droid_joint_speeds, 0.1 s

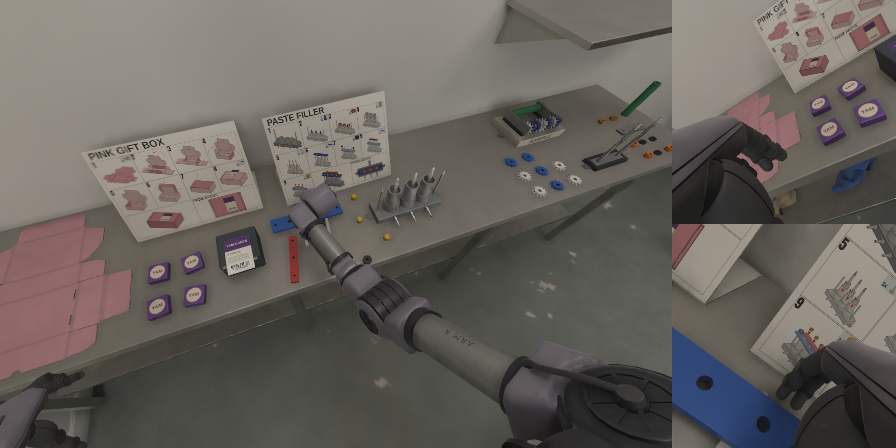R joints 38 -4 51 -15 -54 21, 690 -251 29, 0 1 -100, 97 -24 -1, 64, tips 15 7 125, 24 86 126, 5 86 125, -11 40 66, -27 38 59. L joints 2 39 134 31 -92 26, 443 359 216, 0 0 -100, -100 0 0, 96, tips 15 12 123, 26 -105 124, 5 -106 125, -16 -106 122, -40 -102 103. Torso joints 526. Base. Head -34 58. Camera 217 -38 775, 44 -30 -85, -56 -83 0

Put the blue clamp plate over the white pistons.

[0.03, 0.01, -0.08, 0.01, 0.05, 0.01, 0.33, 0.000, 0.000, 0.000, 0.000, 0.000, 0.000, 0.000, 0.000, 0.000, 0.000, 0.000, 0.000, 0.000, 0.000, 0.000, 0.00, 0.00, 0.00, 0.00, 0.00, 0.00, 0.00, 0.000, 0.000, 0.000, 0.000, 0.000, 0.000, 0.000, 0.000, 0.000, 0.000, 0.000, 0.000, 0.000, 0.000, 0.000, 0.000, 0.000, 0.000, 0.00, 0.00, 0.00]
